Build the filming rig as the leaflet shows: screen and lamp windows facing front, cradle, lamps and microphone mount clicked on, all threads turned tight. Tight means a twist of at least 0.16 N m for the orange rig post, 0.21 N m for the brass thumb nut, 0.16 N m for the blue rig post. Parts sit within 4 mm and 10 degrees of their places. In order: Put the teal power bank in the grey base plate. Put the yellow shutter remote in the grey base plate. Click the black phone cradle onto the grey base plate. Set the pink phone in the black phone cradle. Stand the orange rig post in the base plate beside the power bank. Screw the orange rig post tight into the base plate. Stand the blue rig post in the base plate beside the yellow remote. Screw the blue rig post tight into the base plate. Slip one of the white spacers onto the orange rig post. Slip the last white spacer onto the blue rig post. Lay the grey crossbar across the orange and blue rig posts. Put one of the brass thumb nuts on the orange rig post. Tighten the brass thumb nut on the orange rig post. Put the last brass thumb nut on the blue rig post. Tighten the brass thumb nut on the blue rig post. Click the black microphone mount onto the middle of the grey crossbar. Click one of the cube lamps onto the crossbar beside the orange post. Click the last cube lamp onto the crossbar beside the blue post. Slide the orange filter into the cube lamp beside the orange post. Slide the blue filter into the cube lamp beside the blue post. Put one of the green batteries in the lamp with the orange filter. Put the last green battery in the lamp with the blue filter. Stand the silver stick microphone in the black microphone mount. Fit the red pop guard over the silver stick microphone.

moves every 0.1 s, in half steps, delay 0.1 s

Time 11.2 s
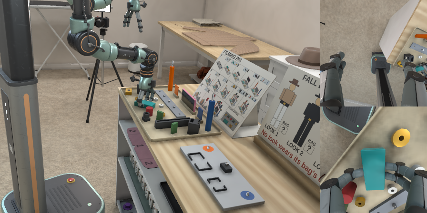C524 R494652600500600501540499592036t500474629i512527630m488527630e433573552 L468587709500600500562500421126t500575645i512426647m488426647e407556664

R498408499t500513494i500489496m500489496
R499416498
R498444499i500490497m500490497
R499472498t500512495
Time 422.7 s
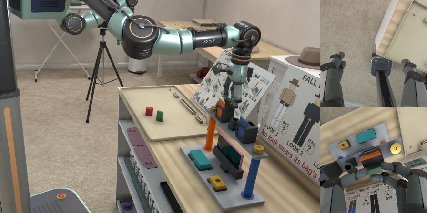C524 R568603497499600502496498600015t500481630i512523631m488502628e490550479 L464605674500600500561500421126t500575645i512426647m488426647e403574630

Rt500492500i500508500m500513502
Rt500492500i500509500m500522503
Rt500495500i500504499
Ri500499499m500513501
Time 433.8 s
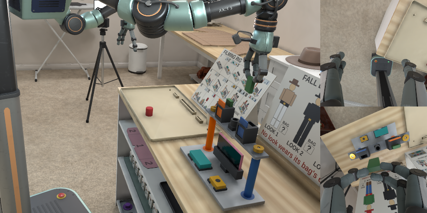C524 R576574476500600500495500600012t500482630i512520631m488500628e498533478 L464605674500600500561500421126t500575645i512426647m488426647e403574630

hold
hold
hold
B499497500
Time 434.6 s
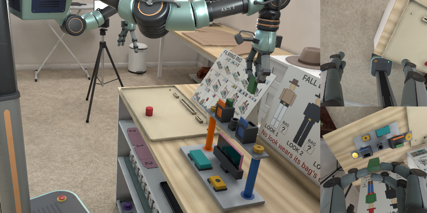C524 R578573469500600499495501600012t500481630i512520631m488500628e501534469 L467605667501600500561500421126t500575645i512426647m488426647e406574622

hold
R491492513500500500500
hold
hold
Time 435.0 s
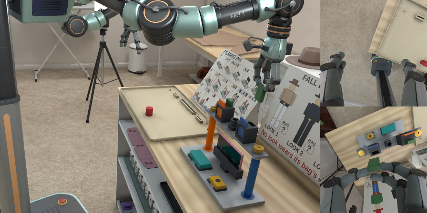C524 R579573467499600500495500600012t500481630i512520631m488500628e502534467 L468605664500600500561500421126t500575645i512426647m488426647e407574620

hold
hold
hold
R497498497
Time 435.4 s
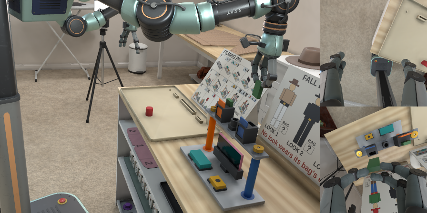C524 R580574465499600500495499600012t500481630i512520631m488500628e502534467 L469605663500600500561500421126t500575645i512426647m488426647e407574620

hold
hold
R493504504 L496500501
R495518497 L499498496
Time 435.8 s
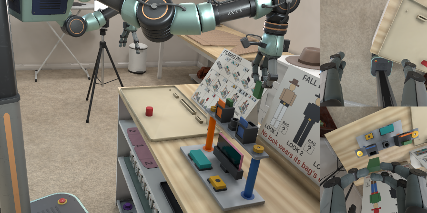C524 R579574467500600500495500600012t500481630i512520631m488500628e502534467 L468605664500600500561500421126t500575645i512426647m488426647e407574620

R496534495
R496544499
R493552504
R493554504
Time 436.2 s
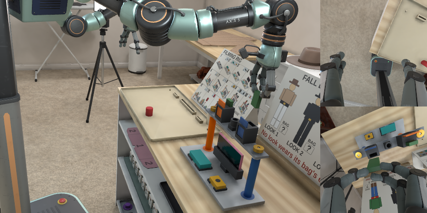C524 R579584466499600500495500600012t500481630i512520631m488500628e500537467 L468605663500600500561500421126t500575645i512426647m488426647e407574620

R493550504
R495540504
R494530502
R496516499499500498500
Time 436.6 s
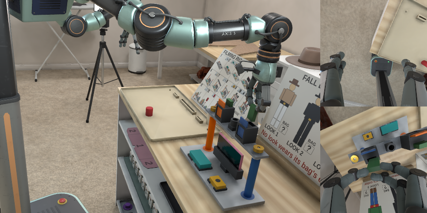C524 R579593467499600500495500600012t500481630i512520631m488500628e499540467 L468605664500600500561500421126t500575645i512426647m488426647e407574620

hold
R496498499
R496496501
hold
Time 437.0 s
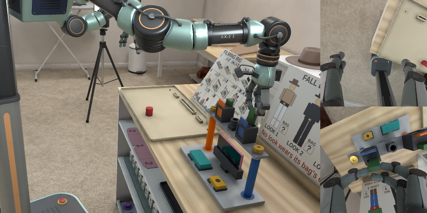C524 R579595467500600500495500600012t500481630i512520631m488500628e499541467 L468605663500600500561500421126t500575645i512426647m488426647e407574620

hold
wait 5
R495496497
hold
hold
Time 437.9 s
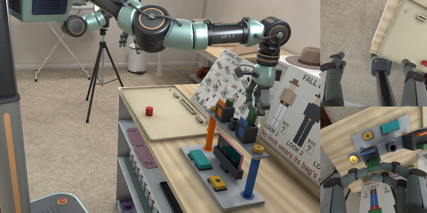C524 R579594466500600500495500600012t500481630i512520631m488500628e499541467 L468605664500600500561500421126t500575645i512426647m488426647e407574620

hold
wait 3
R496496499499498498500
R495494497496496495500
R495492497496496493500
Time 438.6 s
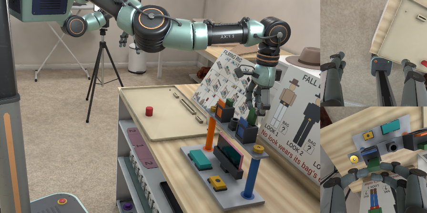C524 R579594466502600499493501600012t500481630i512520631m488500628e498541466 L468605664500600500561500421126t500575645i512426647m488426647e407574620

R493492498496496493500
R495494497496496495500
R496496499
R496500501
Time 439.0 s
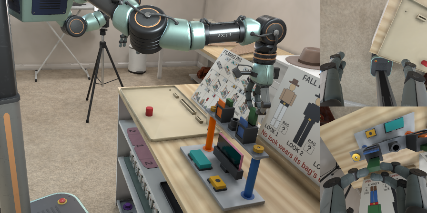C524 R579594465505600497491504600012t500481630i512520631m488500628e496540463 L468605663500600500561500421126t500575645i512426647m488426647e407574620

R496506501
R496508501
R494506500
R494506500
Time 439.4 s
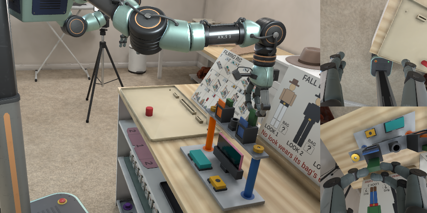C524 R579596466505600497491504600012t500481630i512520631m488500628e496541463 L468605664500600500561500421126t500575645i512426647m488426647e407574620

R496506499
R496508501
R496508501
R496508501
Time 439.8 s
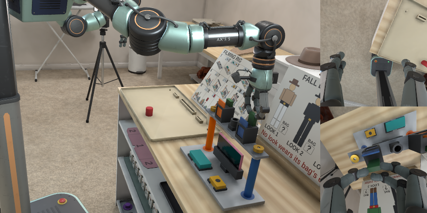C524 R579598466505600497491504600012t500481630i512520631m488500628e496542464 L468605664500600500561500421126t500575645i512426647m488426647e407574620

R496506501
R496506501
R496508501
R496508499
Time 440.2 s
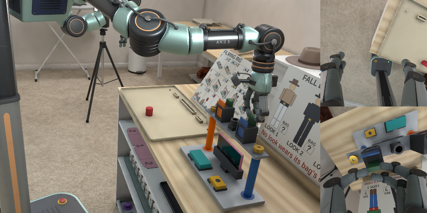C524 R579600466505600497491504600012t500481630i512520631m488500628e496543464 L468605664500600500561500421126t500575645i512426647m488426647e407574620

R496506499
R494504500
hold
hold
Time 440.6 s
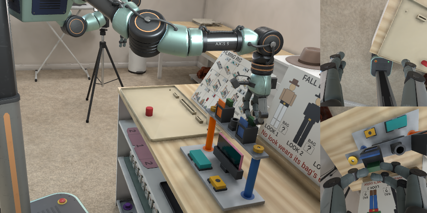C524 R579601466505600497491504600012t500481630i512520631m488500628e496543464 L468605664500600500561500421126t500575645i512426647m488426647e407574620

hold
R496500501t500503499i500495497
R496498501t500500501i500499500
Rt500498500i500501500m500502500
Rt500497500i500503500m500503500
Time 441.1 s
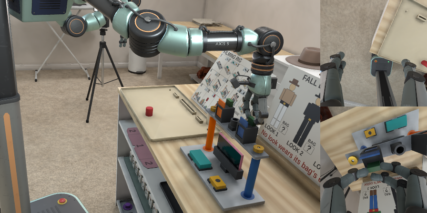C524 R579601466505600497491504600013t500480630i512521631m488501628e496543465 L468605663500600500561500421126t500575645i512426647m488426647e407574620

Rt500496500i500504500m500505500
Rt500493500i500508500m500513501
Rt500492499i500508500m500521502
Rt500496500i500504500m500519503
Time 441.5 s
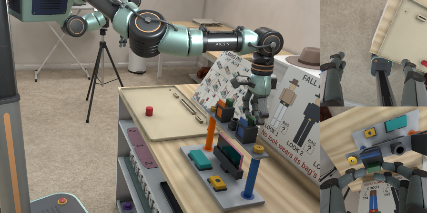C524 R579601466505600497491504600033t500473630i512529631m488516629e496543465 L468605664500600500561500421126t500575645i512426647m488426647e407574620

Rt500499500i500499500m500513502
Rt500501500i500497500
hold
Ri500498500
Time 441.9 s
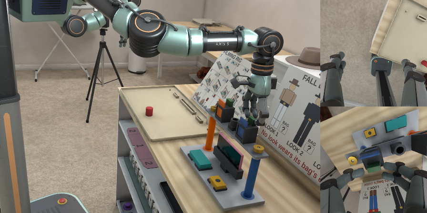C524 R579601466505600497491504600035t500473629i512526631m488525631e496543465 L468605664500600500561500421126t500575645i512426647m488426647e407574620

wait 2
R496486499502500501500
R496472499503500503500
R496462499504500505500
R496462501504500507500
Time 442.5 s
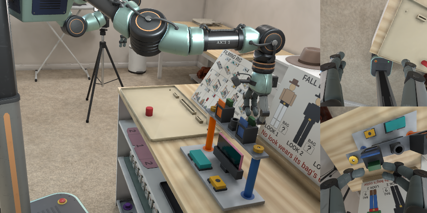C524 R579598465503600498491502600035t500473629i512526631m488525631e497542465 L468605663500600500561500421126t500575645i512426647m488426647e407574620

R496470501504500505500
hold
hold
hold
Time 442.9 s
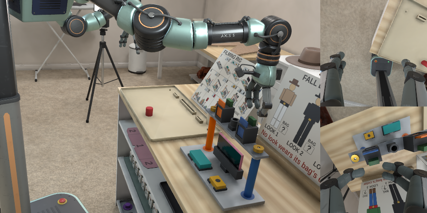C524 R579594466500600500491500600035t500473629i512526631m488525631e499540467 L468605664500600500561500421126t500575645i512426647m488426647e407574620

B505500500
B516499500
B529499500
B536499500
